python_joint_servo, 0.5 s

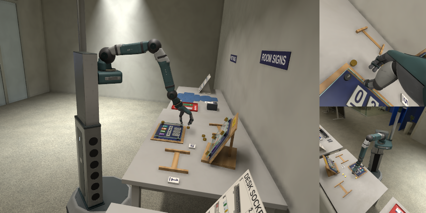R joints 41 70 92 -19 0, 512 -375 65, -1 1 -100, 75 -66 -1, 36, tips 15 21 124, 24 72 125, 6 73 125. Torso joints 887. Base. Camera -488 -1464 606, 55 79 -28, 83 -56 5
arm.servo_j([0.718, 1.225, 1.606, -0.324, 0.001])
arm.gripper.move(0.036)
arm.move_thumb(0.015, 0.021, 0.124)
arm.move_index(0.024, 0.072, 0.125)
arm.move_middle(0.006, 0.073, 0.125)
torso.move(0.887)
base.move(0.000, 0.000, 0.000)

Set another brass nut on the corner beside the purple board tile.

arm.servo_j([0.803, 1.420, 1.085, -0.003, -0.002])
base.move(0.000, 0.000, 0.001)
